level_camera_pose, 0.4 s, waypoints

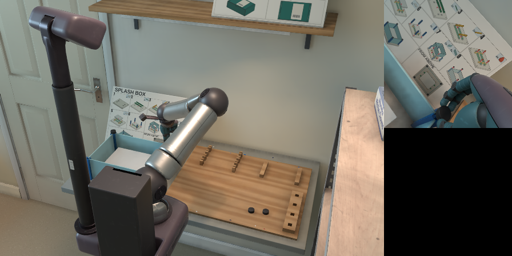R -127 1038 1579, 0 100 2, 0 -2 100, 19, tips 15 30 124, 24 64 125, 6 64 125, -10 43 56, -22 42 51. Base. Camera 1202, 0 53 85, 100 1 0
R468760645500600502500498600019t500500500i500500500m500500500r500500500l500500500 B500500500

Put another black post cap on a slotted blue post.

R468761645500600503500497600004t501512496i499493498m500494498
